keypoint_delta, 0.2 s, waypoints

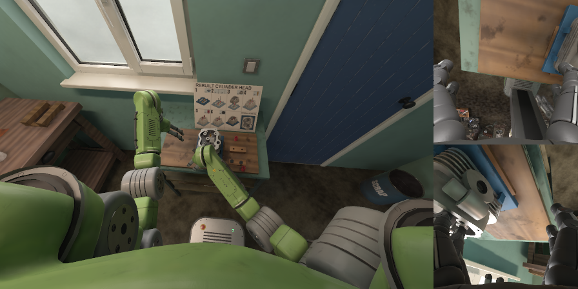R -95 706 370, -23 86 46, -57 27 -78, 126, tips 17 -83 142, 18 74 146, -18 74 146, -18 -75 146. L -263 627 436, -1 100 4, 100 1 7, 126, tips 19 83 142, 18 -82 141, -18 -82 142, -18 82 142. Base. Head 5 58. Camera 811, 0 85 53, 100 0 0

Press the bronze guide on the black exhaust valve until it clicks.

R506519507489517484495493485t505520508i500500500m500500500r500501500 L500501503501500499501500499t500499501i500500500m500499499r500500500 B500500500 E500500
